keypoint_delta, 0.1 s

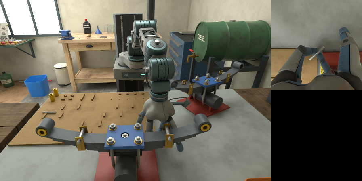R 73 443 485, 0 100 0, -70 0 -72, 5, tips 0 -12 157, 99 0 155, 0 12 157, -97 0 156. Base. Camera 487, -1 46 89, 100 2 0

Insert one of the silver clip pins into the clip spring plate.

R495498504497500497503500504t500514492i499500500m500477486r499500500 B500500500
